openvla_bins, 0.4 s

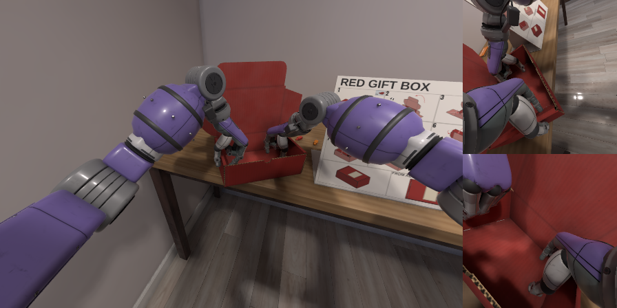R 145 4 582, 0 83 56, -47 -50 73, 34, tips 15 13 125, 15 81 125, 6 43 74, -10 40 66. L -15 27 489, -30 83 47, -91 -10 -40, 13, tips 16 -25 123, 16 -63 125, 6 -44 71, -10 -40 63. Base. Head 6 34. Camera 349, 0 -83 -56

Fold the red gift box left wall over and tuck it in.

128 128 128 128 128 128 91 128 128 128 128 128 128 128 128 128 128 128 128 128 127 128 128 128 128 0 128 123 127 128 132 127 128 128 128 128 128 127 128 128 128 128 128
